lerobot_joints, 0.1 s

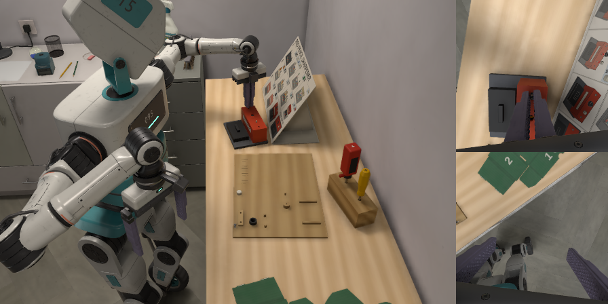R joints 125 69 -91 119 -62 111 -104, 330 -310 301, 0 0 -100, -36 -93 0, 128. L joints 121 110 -113 108 -98 99 136, 275 559 102, 0 0 -100, 69 72 0, 8. Torso joints 394. Base. Camera 722 -875 1094, -27 72 -64, 94 34 -3
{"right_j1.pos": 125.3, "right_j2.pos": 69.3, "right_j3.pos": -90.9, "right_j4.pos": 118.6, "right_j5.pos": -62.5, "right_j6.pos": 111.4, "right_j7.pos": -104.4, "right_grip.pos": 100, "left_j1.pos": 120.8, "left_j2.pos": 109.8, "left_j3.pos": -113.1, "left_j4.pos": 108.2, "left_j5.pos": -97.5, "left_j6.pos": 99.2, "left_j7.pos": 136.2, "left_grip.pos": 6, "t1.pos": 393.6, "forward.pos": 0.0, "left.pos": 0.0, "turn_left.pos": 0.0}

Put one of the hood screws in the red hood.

{"right_j1.pos": 125.3, "right_j2.pos": 69.3, "right_j3.pos": -90.9, "right_j4.pos": 118.6, "right_j5.pos": -62.5, "right_j6.pos": 111.4, "right_j7.pos": -104.4, "right_grip.pos": 100, "left_j1.pos": 122.5, "left_j2.pos": 110.2, "left_j3.pos": -115.0, "left_j4.pos": 108.2, "left_j5.pos": -98.3, "left_j6.pos": 99.0, "left_j7.pos": 136.1, "left_grip.pos": 4, "t1.pos": 393.6, "forward.pos": 0.0, "left.pos": 0.1, "turn_left.pos": 0.0}
